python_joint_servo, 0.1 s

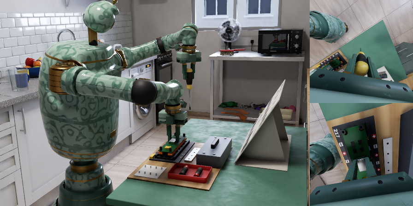R joints 95 11 -100 100 -126 95 -23, 424 13 59, 1 1 -100, 100 -9 1, 23. L joints 117 62 -87 113 -127 136 131, 430 310 274, -3 5 -100, 78 63 1, 29. Torso joints 277. Base. Camera 768 -1375 568, -28 93 -24, 96 28 -3
right.servo_j([1.654, 0.188, -1.750, 1.738, -2.201, 1.660, -0.406])
right.gripper.move(0.023)
left.servo_j([2.042, 1.089, -1.511, 1.973, -2.209, 2.374, 2.282])
left.gripper.move(0.029)
torso.move(0.277)
base.move(0.000, 0.000, 0.000)

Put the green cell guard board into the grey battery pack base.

right.servo_j([1.647, 0.187, -1.754, 1.734, -2.206, 1.653, -0.405])
right.gripper.move(0.000)
left.gripper.move(0.019)
